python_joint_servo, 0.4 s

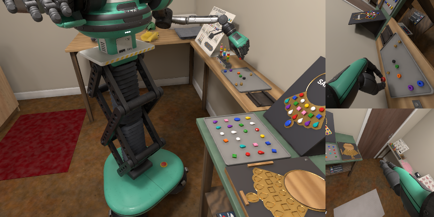R joints 66 111 -33 127 103 -76 25, 342 -377 1263, 0 0 -100, 100 0 0, 30, tips 55 104 74, 27 143 97, 5 153 102, -18 145 97, -40 123 85. L joints -44 32 51 107 70 -51 -65, 266 597 905, 16 40 -90, -92 38 1, 5, tips 15 -31 125, 16 -58 126, 6 -44 70, -10 -40 63, -21 -40 56. Torso joints 352. Base. Camera 799 -507 1334, -62 57 -55, 70 72 -4
right.servo_j([1.153, 1.932, -0.580, 2.211, 1.791, -1.321, 0.431])
right.gripper.move(0.030)
right.move_thumb(0.055, 0.104, 0.074)
right.move_index(0.027, 0.143, 0.097)
right.move_middle(0.005, 0.153, 0.102)
right.move_ring(-0.018, 0.145, 0.097)
right.move_little(-0.040, 0.123, 0.085)
left.servo_j([-0.761, 0.563, 0.890, 1.872, 1.225, -0.893, -1.139])
left.gripper.move(0.005)
left.move_thumb(0.015, -0.031, 0.125)
left.move_index(0.016, -0.058, 0.126)
left.move_middle(0.006, -0.044, 0.070)
left.move_ring(-0.010, -0.040, 0.063)
left.move_little(-0.021, -0.040, 0.056)
torso.move(0.352)
base.move(0.000, 0.000, 0.000)

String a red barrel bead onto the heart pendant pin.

right.gripper.move(0.029)
right.move_middle(0.005, 0.153, 0.101)
right.move_ring(-0.018, 0.144, 0.098)
left.servo_j([-0.854, 0.511, 1.089, 1.849, 1.403, -0.998, -1.309])
left.gripper.move(0.000)
left.move_thumb(0.016, -0.036, 0.123)
left.move_index(0.017, -0.054, 0.124)
left.move_little(-0.021, -0.040, 0.057)
